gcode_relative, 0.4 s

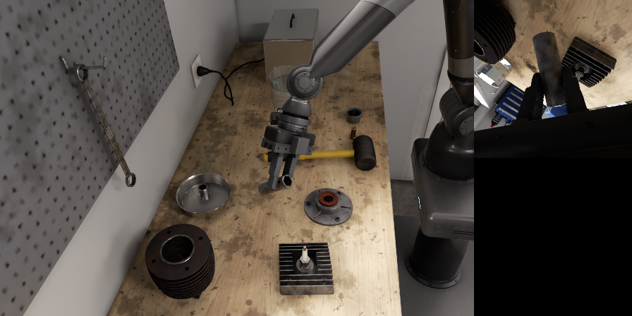R 498 341 1032, 20 54 -82, -64 -56 -52, 26. Camera 381 945 1658, 24 -71 -66, -97 -22 -12

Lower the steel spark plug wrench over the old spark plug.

G91 G1 X-43.0 Y69.3 Z4.6 A14.6 B30.1 C-8.5 S0.0
